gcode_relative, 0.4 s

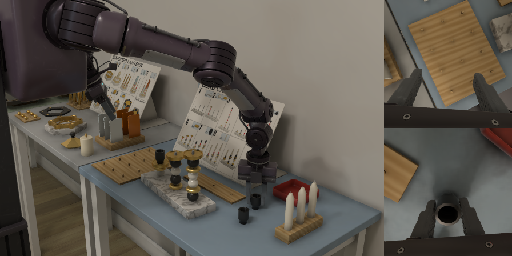R 551 -310 28, 0 0 -100, 61 -79 0, 31. L 393 246 197, 38 -23 -90, -51 -86 0, 70. Base. Camera -393 -1138 709, 60 72 -34, 77 -64 0

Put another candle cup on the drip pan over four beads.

T1 G91 G1 X0.3 Y-0.2 Z6.3 A0.0 B0.0 C0.0 S23.3
